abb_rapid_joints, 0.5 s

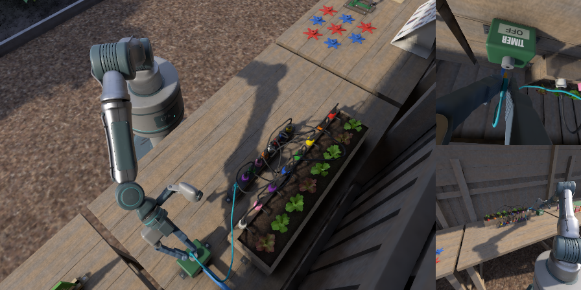R joints 34 47 75 71 37 -89, 778 -339 130, 80 15 -59, -10 99 11, 13. Torso joints 66. Base. Camera 944 -373 987, -38 34 -86, 68 73 -1
MoveAbsJ [34.3,46.7,74.9,71.2,37.0,-89.0], vmax, fine, tool0;
g_MoveTo 12.8;
Set_torso [65.6];
Set_base [0.0,0.0,0.0];

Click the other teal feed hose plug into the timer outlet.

MoveAbsJ [34.1,46.9,75.0,72.3,36.8,-90.0], vmax, fine, tool0;
g_MoveTo 8.6;
